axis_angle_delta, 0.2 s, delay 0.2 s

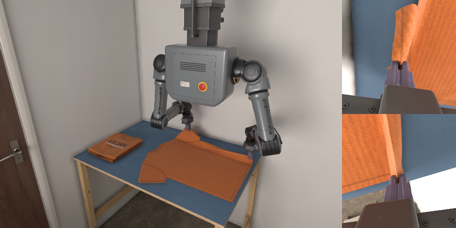R 345 -218 61, 22 0 -98, 98 0 22, 4. L 391 278 125, 22 0 -98, -98 0 -22, 5. Base. Camera -1041 -501 892, 78 51 -37, 54 -84 -1

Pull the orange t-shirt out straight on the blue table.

right position: -2.5 0.0 0.7; rotation: -0.01 -1.00 0.00 7.6; gripper: 0.0
left position: -5.8 0.0 1.5; rotation: 0.01 -1.00 0.00 7.9; gripper: 0.0
base: 0.0 0.0 0.0
